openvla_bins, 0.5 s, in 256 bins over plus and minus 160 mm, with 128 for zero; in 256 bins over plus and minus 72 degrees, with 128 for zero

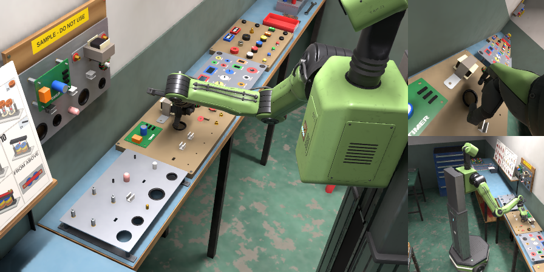R -78 -54 1611, -8 77 63, 27 -59 76, 33, tips 15 14 109, 15 81 111, 7 43 74, -10 40 66. Base. Camera 1011, 8 -77 -63

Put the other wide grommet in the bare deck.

127 137 134 129 120 121 88 128 128 128 128 128 128 128 128 128 128 128 128 128 128 128
